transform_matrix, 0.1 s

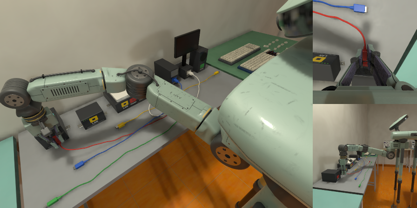R 685 448 83, 3 0 -100, -12 99 -1, 12. Base. Camera 136 326 591, 62 -41 -67, -60 -80 -6
matrix: -0.992 -0.119 0.032 0.685 -0.119 0.993 -0.002 0.448 -0.032 -0.006 -0.999 0.083; gripper: 0.012
base: 0.000 0.000 0.000

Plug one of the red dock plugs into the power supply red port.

matrix: -0.999 -0.015 0.028 0.694 -0.015 1.000 0.003 0.464 -0.028 0.002 -1.000 0.062; gripper: 0.000
